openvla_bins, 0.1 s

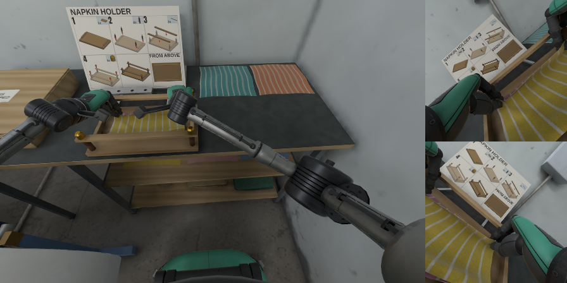R -127 -119 611, -10 29 95, -21 -94 26, 0, tips 15 41 125, 25 48 125, 5 48 126, -10 42 56, -22 42 51. L -337 -102 598, 3 28 96, -8 96 -28, 0, tips 15 -40 125, 24 -49 125, 7 -50 127, -10 -43 56, -22 -42 51. Base. Head -4 44. Camera 468, 1 -61 -79

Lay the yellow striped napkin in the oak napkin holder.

128 128 128 128 128 128 15 128 120 129 129 134 129 128 134 128 128 128 128 128 127 131 128 128 128 128 128 128 16 128 137 130 129 121 129 129 122 129 128 128 128 129 129 129 128 128 128 128 128
